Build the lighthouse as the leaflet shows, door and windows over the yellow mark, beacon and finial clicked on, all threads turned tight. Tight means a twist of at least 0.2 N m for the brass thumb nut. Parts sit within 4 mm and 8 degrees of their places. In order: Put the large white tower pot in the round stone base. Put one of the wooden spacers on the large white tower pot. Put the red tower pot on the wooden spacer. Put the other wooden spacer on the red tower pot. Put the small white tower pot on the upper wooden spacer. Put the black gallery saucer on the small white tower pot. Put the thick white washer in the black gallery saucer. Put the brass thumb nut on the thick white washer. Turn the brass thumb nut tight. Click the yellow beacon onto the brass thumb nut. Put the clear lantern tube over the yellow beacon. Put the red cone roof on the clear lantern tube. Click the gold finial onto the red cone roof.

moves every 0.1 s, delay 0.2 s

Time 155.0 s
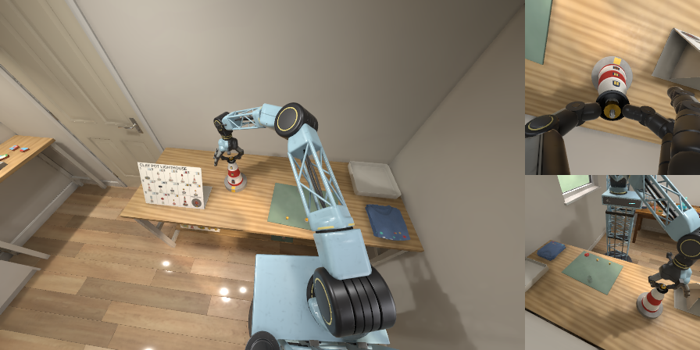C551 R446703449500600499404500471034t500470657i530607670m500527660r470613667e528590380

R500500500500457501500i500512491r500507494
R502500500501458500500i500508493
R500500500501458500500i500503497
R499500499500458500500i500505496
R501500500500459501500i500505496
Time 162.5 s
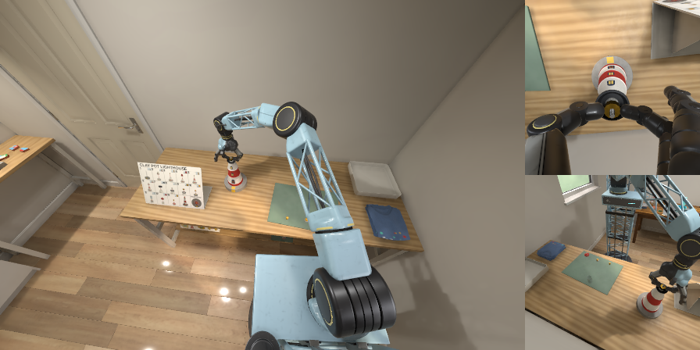C551 R446703449500600500403500525024t500475658i530594676m500522661r470595676e526587379

R500500500500466500500i500519489m500506499r500517491
R501500501500460500500t500497501i500520488m500504500r500517490
R501500500500457500500i500518488m500501500r500516490
R500500500500457501500i500512491r500513491
R500500500500457501500t500501500i500508494r500510492
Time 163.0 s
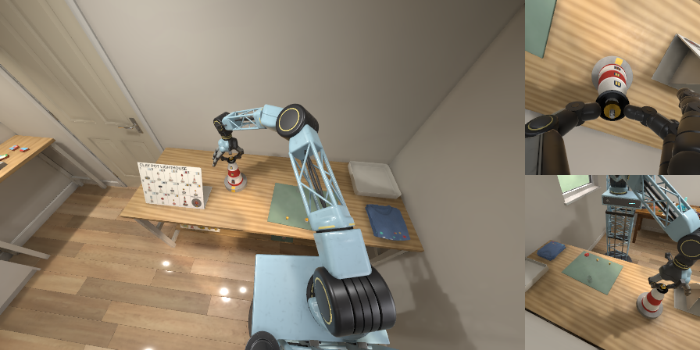C551 R446703449500600500404500470035t500470658i530613666m500528660r470611667e529590380

R501500500500458500500
R500500500500458500500i500502498
R500500500500459500500r500504497
R500500500500459501500i500501499
R500500500500459501500i500503497r500502498
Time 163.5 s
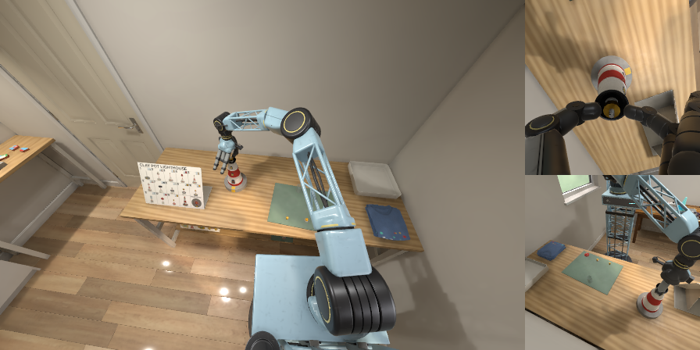C551 R446703449500600499463499407034t500471658i530622660m500528660r470622659e533596383

R500500500501459500500
R500500500501458500500i500504496
R500500500500458500500
R501500500500459501500
R501500500500459501500
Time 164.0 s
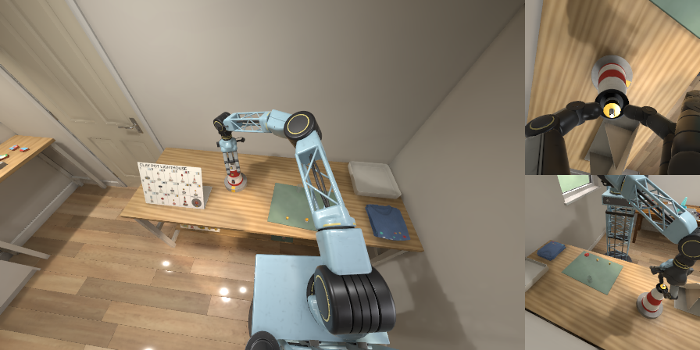C551 R446703449500600500540500408034t500471658i530621660m500528660r470625657e536600384

R500500500500459500500
R499500500500459500500
R499500500500463501500
R501500500500468501500
R501500500500479500500
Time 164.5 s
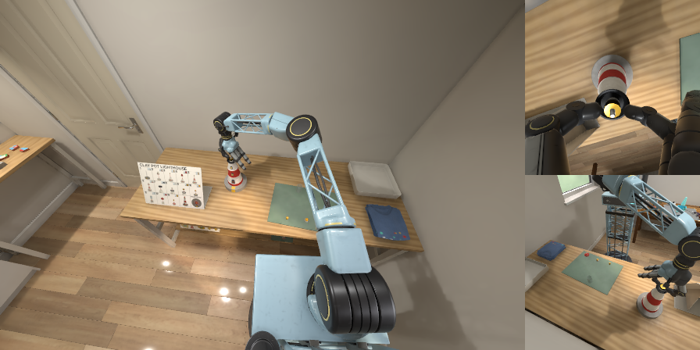C551 R446703449500600500592500461034t500471658i530621660m500528660r470625657e539604385

hold
hold
hold
hold
hold
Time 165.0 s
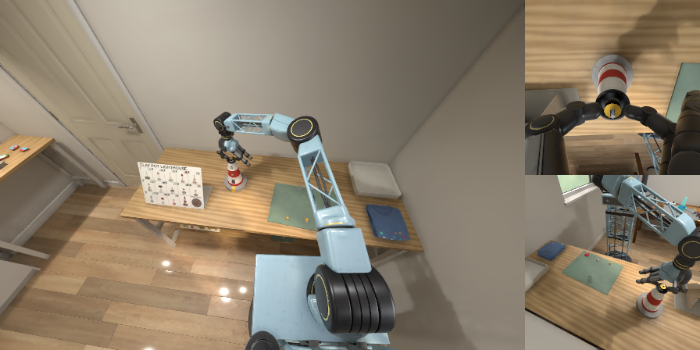C551 R446703449500600500598500479034t500471658i530621660m500528660r470625657e539605385

Rt500502500i500503497m500498500
R501499499t500505500m500495500
hold
Ri500504496m500495500
Rt500499500m500495500
Rt500497500m500495500
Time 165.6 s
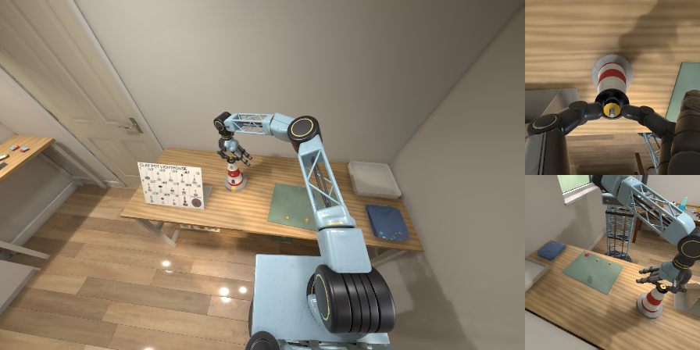C551 R446703449500600500598500479026t500474658i530620661m500524660r470625657e539605385

Rt500501499i500504496m500496498r500499501
R500500500500502500500t500509496i500501499m500486493r500494505
R500500500500509500500t500516492i500498502m500478486r500493506
R500500500500517500500t500516492i500495504m500476485r500492506
R500500500500521500500t500516492i500494505m500474485r500492506
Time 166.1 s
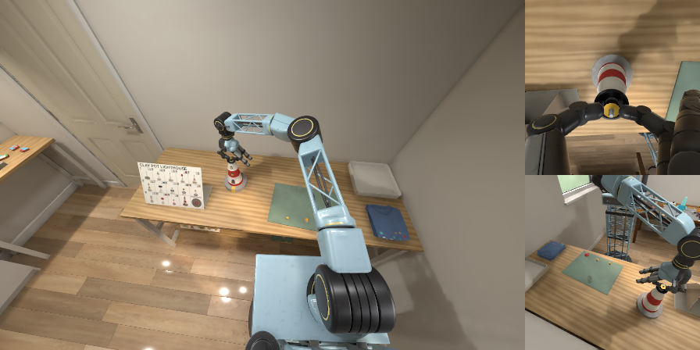C551 R446703449500600500596500473020t500476657i530618663m500519659r470620661e539605385

R500500500500523500500i500493505r500492506
R500500500500523499500i500494504r500492505
R500500500500522499500t500516492r500492505
R500500500500522500500r500492505
R500500500500522500500i500503498r500492505
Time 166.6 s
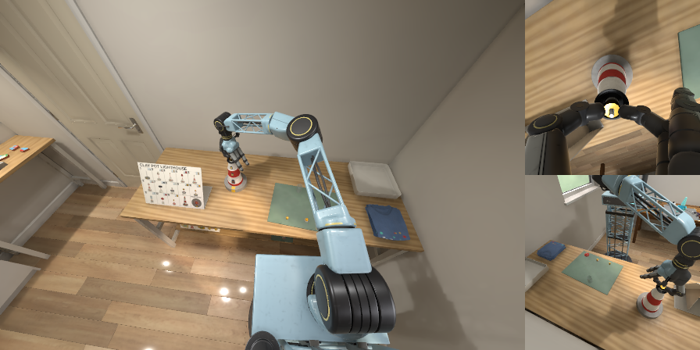C551 R446703449500600500577500436019t500477657i530606672m500519659r470608670e538603385

R500500500500522500500r500492504
R500500500500522500500
R501500500499522500500
R501500500499522499500i500502498r500496501
R500500500500523499500
